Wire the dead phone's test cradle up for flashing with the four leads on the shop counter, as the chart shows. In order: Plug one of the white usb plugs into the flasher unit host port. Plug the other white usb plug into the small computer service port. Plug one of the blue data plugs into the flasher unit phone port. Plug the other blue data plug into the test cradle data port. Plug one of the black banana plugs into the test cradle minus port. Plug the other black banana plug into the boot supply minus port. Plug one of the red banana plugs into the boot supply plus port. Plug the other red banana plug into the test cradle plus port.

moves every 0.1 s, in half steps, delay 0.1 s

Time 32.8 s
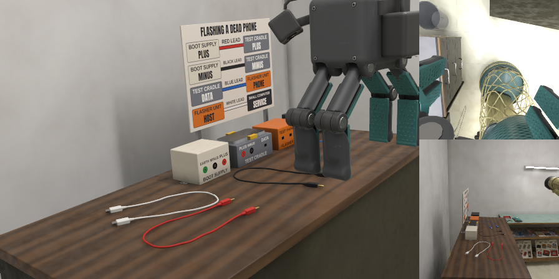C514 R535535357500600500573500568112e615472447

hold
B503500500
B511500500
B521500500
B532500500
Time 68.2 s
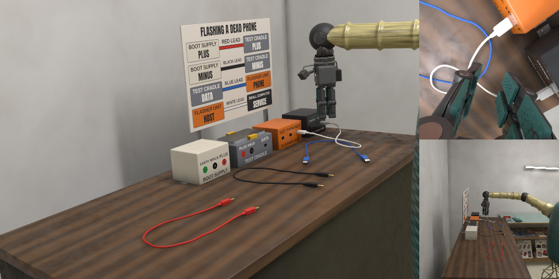C514 R584577621501600501500499600032e684525556

R454508417497434500500
R454508417497436500500e496504502
R454510417497436500500e492506504
R454510417497436500500e492506504
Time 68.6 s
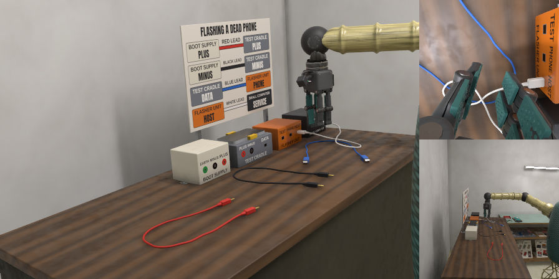C514 R575579604501600501454500589032e685524555

R454506417499436502500
R454508417499436502500
R457508424498438499500
R460508429498444499500
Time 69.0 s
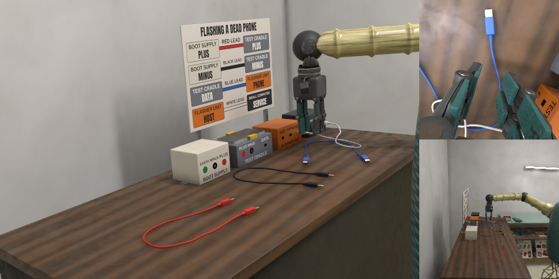C514 R565581586500600501418499557032e682524556

R468506445497458500500e484500505
R478502459499470502500e489506505
R488502476499480502500
R492500487500488500500
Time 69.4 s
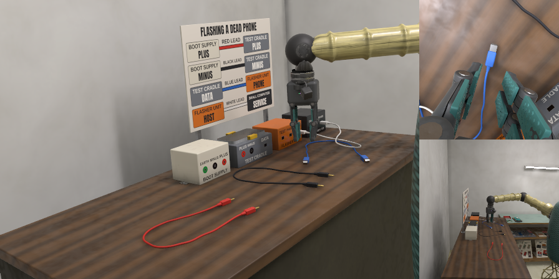C514 R559582576500600501405500531032e678524558

R496500492
hold
hold
hold
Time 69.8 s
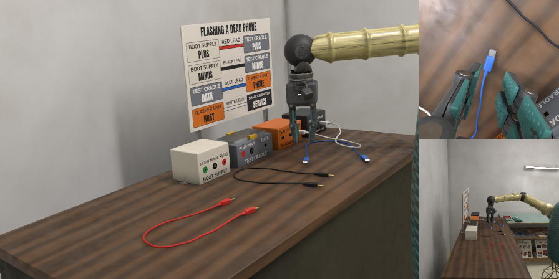C514 R559582574500600501404500528032e678524558

hold
R500498500
R500500500
hold
R500500500
hold
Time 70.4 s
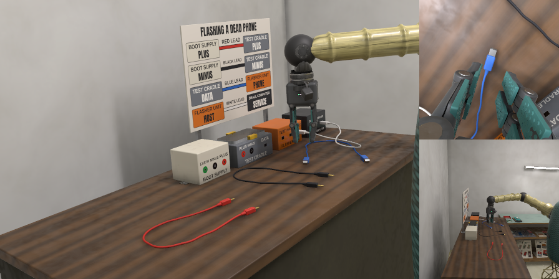C514 R559582575500600501404500528032e678524558

hold
R500514500500500500497
R501532498
R503546500
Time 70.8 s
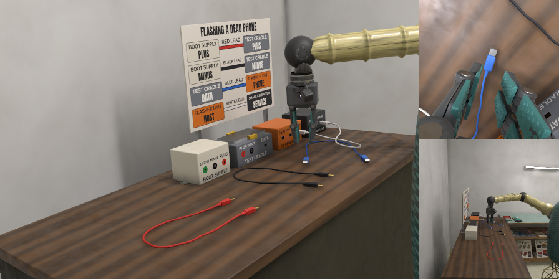C514 R559584575500600501404500528029e678524558

R503548500
R503542500
R501530498e502514501
R500518497e502512501
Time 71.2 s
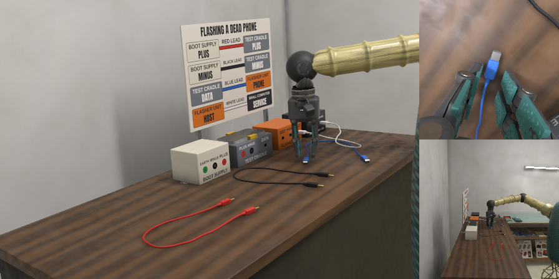C514 R560594575500600501404500528029e678527558

R498510499e502508501
hold
hold
hold
R500500497500500500471
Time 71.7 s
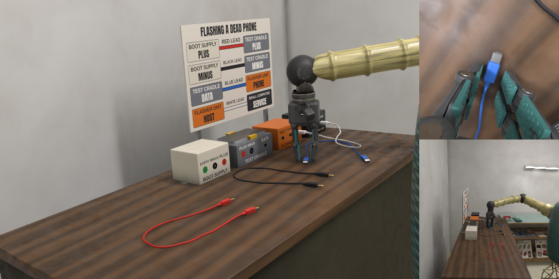C514 R560596575500600501404500528029e678528558

hold
hold
hold
hold
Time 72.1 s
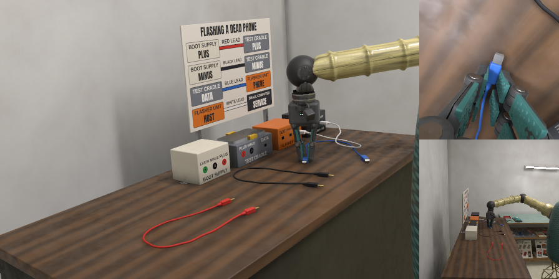C514 R560596575500600501404500528014e678529558

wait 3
R500484503
R501468508500502500500
R505462511500520500500
R506468512500538500500
